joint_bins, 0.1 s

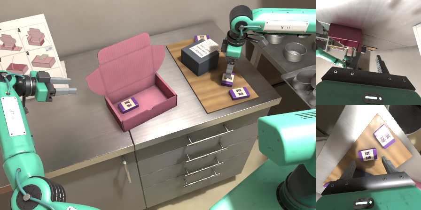R joints 136 57 -124 109 -66 89 9, 519 -330 84, 0 0 -100, -58 82 0, 81. L joints 94 31 -77 43 -39 91 -76, 769 215 134, -7 -86 -50, 100 -8 0, 48. Torso joints 444. Base. Camera 48 333 786, 54 -36 -76, -60 -80 -4

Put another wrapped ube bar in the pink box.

124 129 127 130 124 124 129 188 128 128 128 128 128 128 128 111 128 128 128 128
